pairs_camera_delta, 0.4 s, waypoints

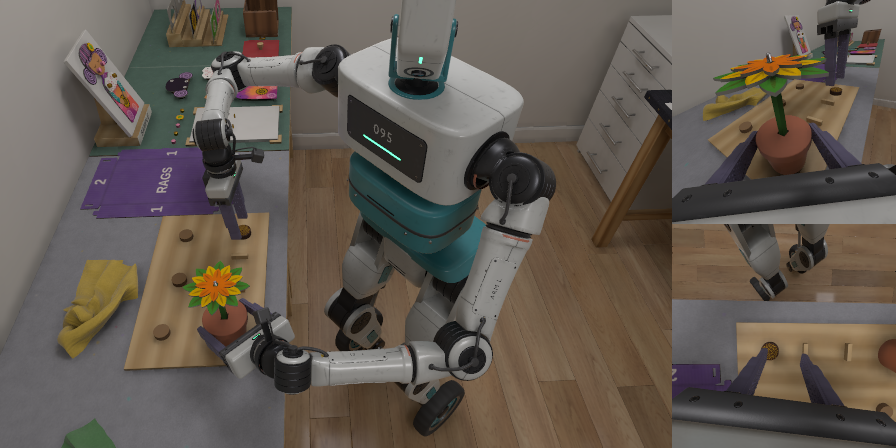R -235 0 1233, 8 71 69, -8 70 -71, 61. L -230 196 1057, -61 -19 77, 74 -49 46, 91. Base. Camera 966, 0 -69 -72

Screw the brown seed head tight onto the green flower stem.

R: position x=+0 y=-4 z=+36 rotation rx=+1.7 ry=-6.3 rz=+0.5 grip=-4 | L: position x=+0 y=+0 z=+0 grip=-6 | base forward=+0 left=+0 turn_left=+0.0
